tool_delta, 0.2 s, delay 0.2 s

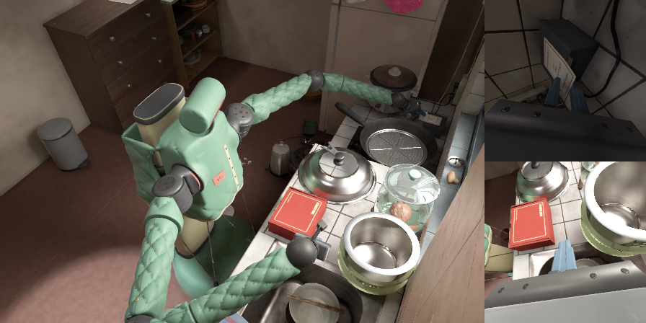R 175 1111 677, 37 71 60, 87 -2 -50, 0. L 930 1450 1686, 81 58 0, -55 77 33, 20. Base. Camera 1537, -5 72 69, 100 7 0

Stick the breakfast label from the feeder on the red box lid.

R500500500 L498492495500500500494 B500500500
